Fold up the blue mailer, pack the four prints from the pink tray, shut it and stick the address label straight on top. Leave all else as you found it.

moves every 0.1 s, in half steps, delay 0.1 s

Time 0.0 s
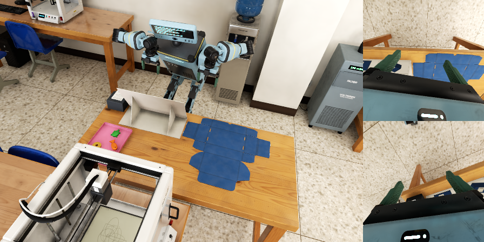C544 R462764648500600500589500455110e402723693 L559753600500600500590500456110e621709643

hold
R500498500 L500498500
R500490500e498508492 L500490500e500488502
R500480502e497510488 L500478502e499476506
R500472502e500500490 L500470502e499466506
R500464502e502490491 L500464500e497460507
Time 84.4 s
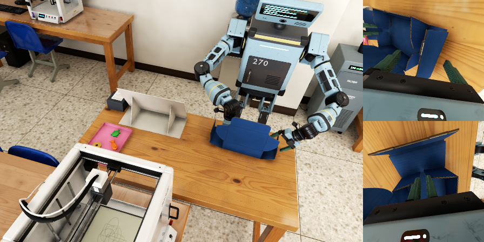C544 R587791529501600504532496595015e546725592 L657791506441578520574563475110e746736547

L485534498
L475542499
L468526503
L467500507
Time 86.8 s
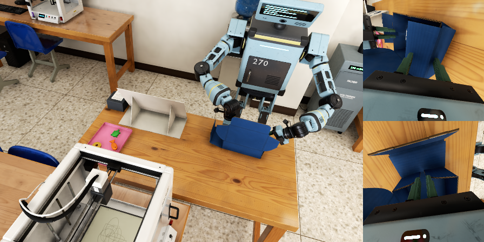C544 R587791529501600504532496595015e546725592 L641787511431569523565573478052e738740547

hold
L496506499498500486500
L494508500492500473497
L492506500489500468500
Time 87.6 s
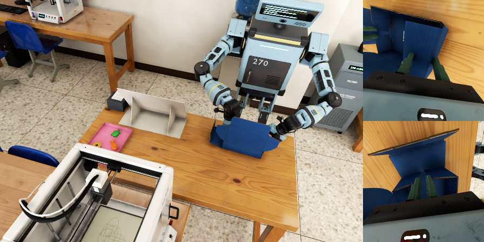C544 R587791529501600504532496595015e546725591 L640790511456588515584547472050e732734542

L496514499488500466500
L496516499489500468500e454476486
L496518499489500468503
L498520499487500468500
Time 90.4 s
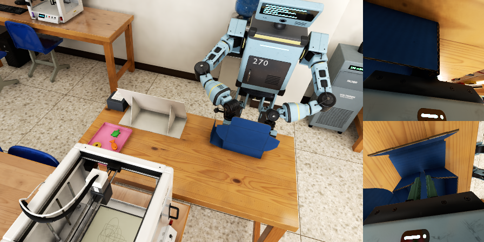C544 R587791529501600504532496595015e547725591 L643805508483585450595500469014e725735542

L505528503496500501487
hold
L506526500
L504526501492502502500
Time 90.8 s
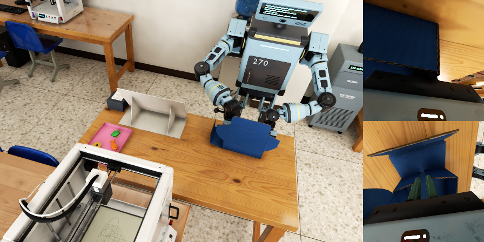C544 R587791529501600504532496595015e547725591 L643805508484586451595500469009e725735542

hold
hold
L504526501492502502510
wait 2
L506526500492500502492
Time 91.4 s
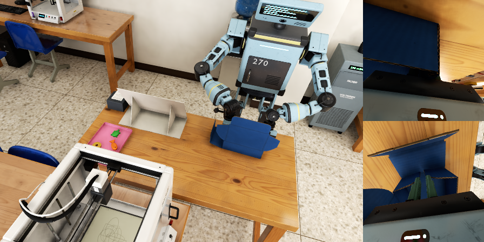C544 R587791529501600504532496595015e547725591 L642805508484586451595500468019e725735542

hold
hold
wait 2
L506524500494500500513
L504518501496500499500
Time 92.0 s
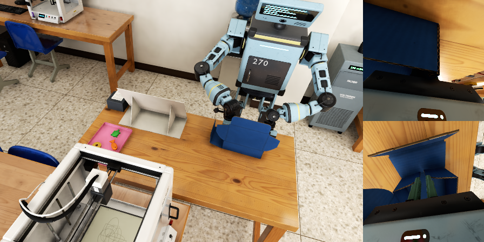C544 R587791529501600504532496595015e546725591 L643805508484586451595500469011e726735542

L504494501507500496500
L504470501521500492500
L499448496529500492500e490456480
L498448499535500490500
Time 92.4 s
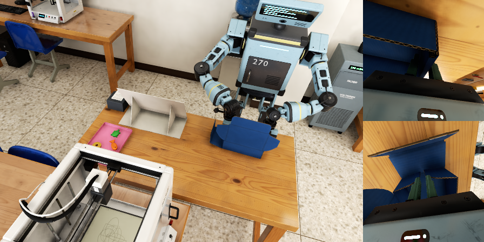C544 R587791529501600504532496595015e546725591 L643799509488593464595500469024e724730539

L498458501536500488500
L499468504536502488500
L499468504536502488500
L501470502535500490476
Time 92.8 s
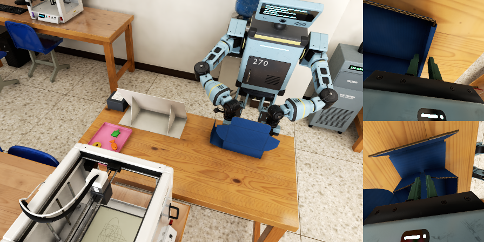C544 R587791529501600504532496595015e546725592 L643790509497599490595499468024e719723536

L498480501523500493500
L498492501
L500510500
L502524499
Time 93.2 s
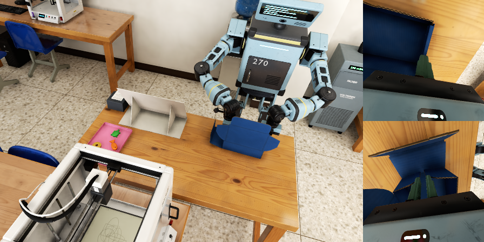C544 R587791529501600504532496595015e546725592 L643787510500600500595500468000e716722536

L500534500
L499532498
L501532498
L501532498
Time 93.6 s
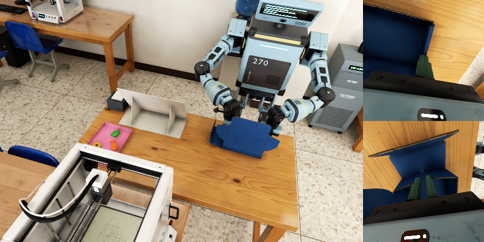C544 R587791529501600503532497595015e547725592 L643789510500600499595500468000e715723537

hold
hold
L501526498
L501520498
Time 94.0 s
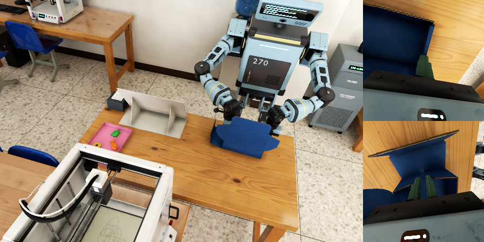C544 R587791529501600503532497595015e547725592 L643789510500600500595500468000e715723536

hold
hold
R496464509
R492416517503502497522e467458509
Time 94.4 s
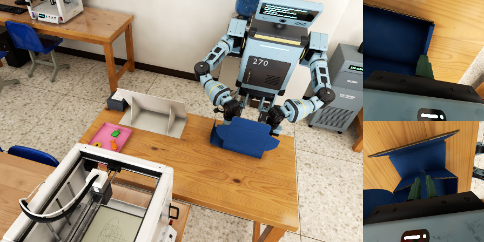C544 R587789530501600504532496595017e545724592 L643789510500600500595500468000e715723536

R494412514504518491500 L501520498
R498442513508536485540
R499464513510546483529
R499470511511548480537
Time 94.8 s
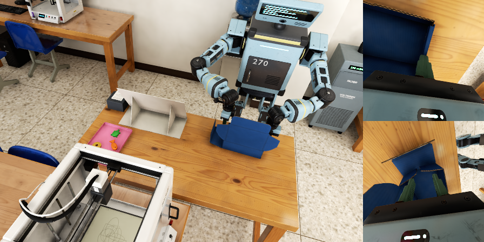C544 R586774533511599507551488585060e539719595 L643789510500600500595500468000e715723536

R496474509510550478500
R496476507510550478531
R494480508511548480500
R491484507511548480514
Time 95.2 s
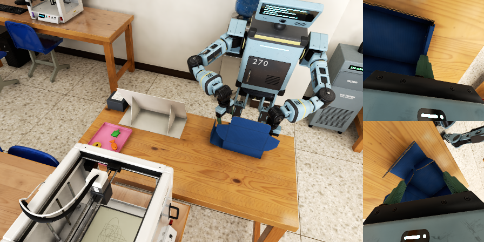C544 R585769536527596507573475564104e536719599 L643789510500600500595500468000e715723536

R484488502512554478500
R475494499512558476500e475502543
R463500496511560474500
R457506494513562473500
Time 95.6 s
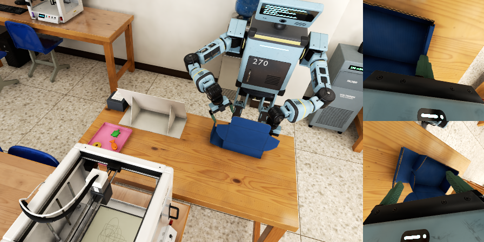C544 R580765536547588498586455523110e530720610 L643789510500600500595500468000e715723536

R456514492513564473500
R459520487512562476500
R471544487511548480500
R486574487506532486500
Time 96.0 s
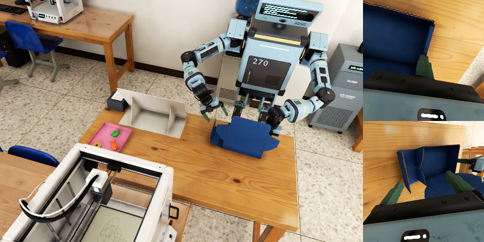C544 R572768535558580485579440485110e527722618 L643789510500600500595500468000e715723536

R507602488502516493500e516540499
R520612490e525542487
R519578493
hold
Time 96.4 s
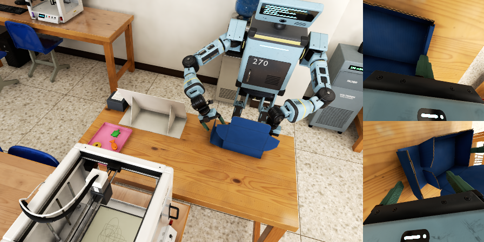C544 R575790532560578480574437476110e531732618 L643789510500600500595500468000e715723536

hold
hold
hold
hold
R510526497502502499500
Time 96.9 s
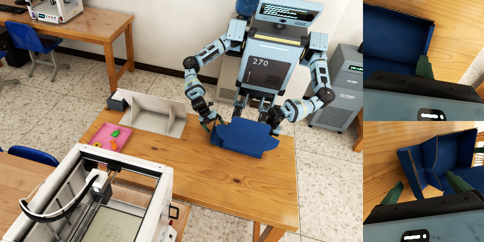C544 R575790532560578480574437476110e531732618 L643789510500600500595500468000e715723536

R520546496
R529538494
R532512489
R530486487
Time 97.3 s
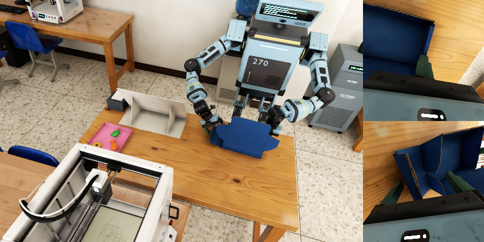C544 R580796531560578480573437475110e534735616 L643789510500600500595500468000e715723536

R526468488
R527460486499500496500
R531462485498500494500
R535464484498500492500
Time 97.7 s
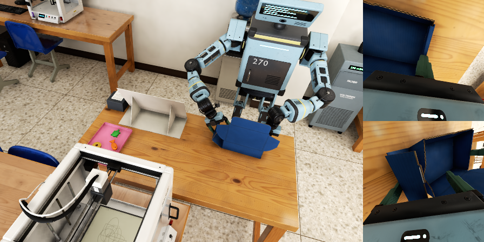C544 R586788529561577479572436475110e534734614 L643789510500600500595500468000e715723536

R535466486497500490500
R539472485496500487500
R541480484493500483500
R528490488494500487500
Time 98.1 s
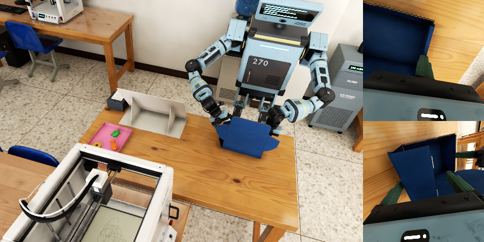C544 R593782527566571478568430477110e535734612 L643789510500600500595500468000e715723536

R509500493498500494485
R497506497
R492512500500500500475
R490514501
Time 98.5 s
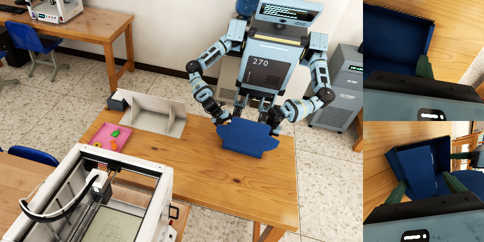C544 R595782526569569477565427478089e536735612 L643789510500600500595500468000e715723536

R490514501499500498485e497498503
R488516501
R490514503502500499484
R488516503
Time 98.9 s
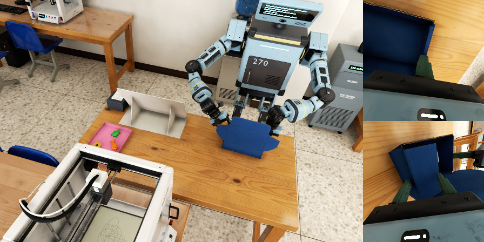C544 R592785527569568477565427478053e536735613 L643789510500600500595500468000e715723536

R490514501
R494510500
hold
hold
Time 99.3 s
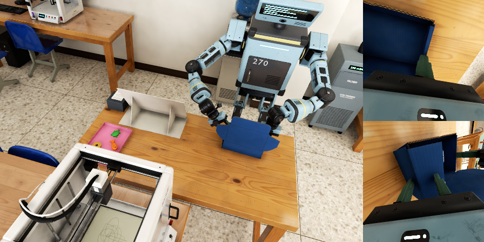C544 R591787527569568477565427478052e536736614 L643789510500600500595500468000e715723536

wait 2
R501504498504500513500
R503506497510500526500
R505506495511500532500
R505508495512500534500
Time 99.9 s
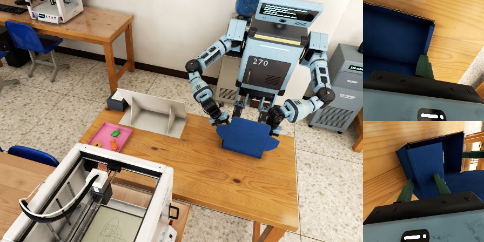C544 R592787527558579481575439475052e536733610 L643789510500600500595500468000e715723536

R503510495512500534500
R503510495511500532500
R501512496511500532500
R501512498512500534500
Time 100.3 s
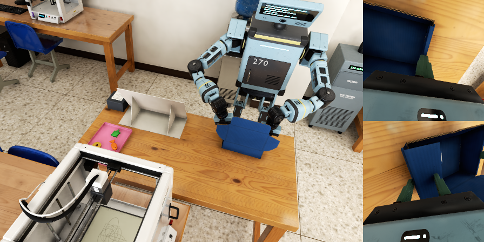C544 R592789527539591487586459471052e538730604 L643789510500600500595500468000e715723536

R501514498512500534500
R501516498510500535500
R501520496508500535500
R501522496505500534500e531490464
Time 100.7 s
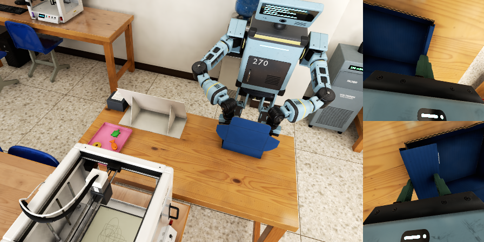C544 R593793527511599494594488468052e545727594 L643789510500600500595500468000e715723536

R499530496495502526500
R497538497483502519484
R493544498475500515500
R485542500472498512471
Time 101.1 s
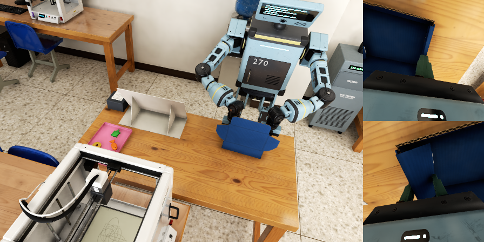C544 R592800526494599484594500467037e547728593 L643789510500600500595500468000e715723536

R482534503477498508500
R483530507487500504490
R487524506495500504492
R484512502499500502492
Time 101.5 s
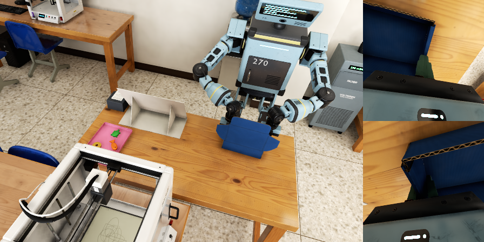C544 R589804527491596472595499468012e544731597 L643789510500600500595500468000e715723536

R485506500501500502500
hold
hold
hold
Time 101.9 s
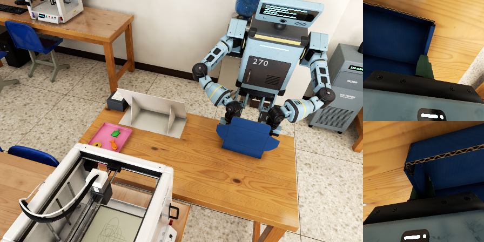C544 R589804527492596472595499468009e544731598 L643789510500600500595500468000e715723536

hold
R489502499488502508500
R491500498472500512500
R491502498465500514500
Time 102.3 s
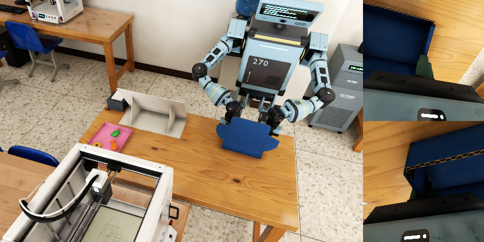C544 R589804527489593466595499468010e543731598 L643789510500600500595500468000e715723536

R491506498466500514500e493516521
R494518502480500510500
R495530504
R495534505
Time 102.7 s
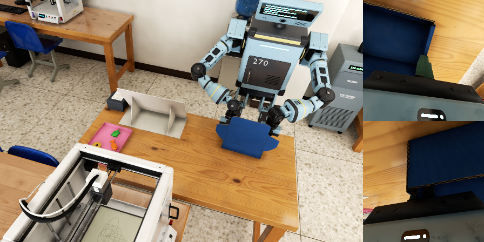C544 R588803526484585450595499468010e542733602 L643789510499600500595501468000e715723536

R496532507497498503504
hold
hold
R495528505
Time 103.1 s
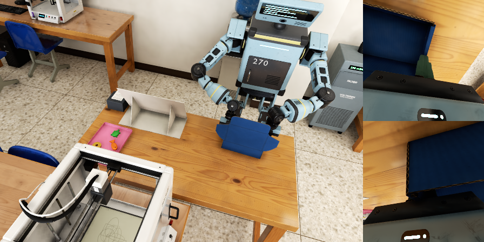C544 R588804526484585451595499468014e542733602 L643789510499600500595501468000e715723536

hold
R495526505493500506497
hold
R495528505
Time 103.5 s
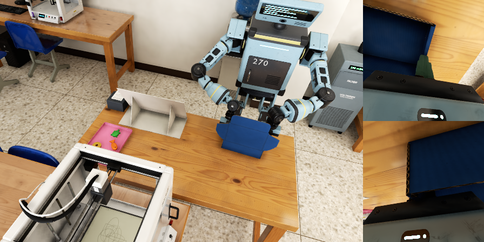C544 R588804526484585451595499468011e542734602 L643789510499600500595501468000e715723536

R495528505495500504500
hold
hold
R495524505493500504514
R495518504495500504500
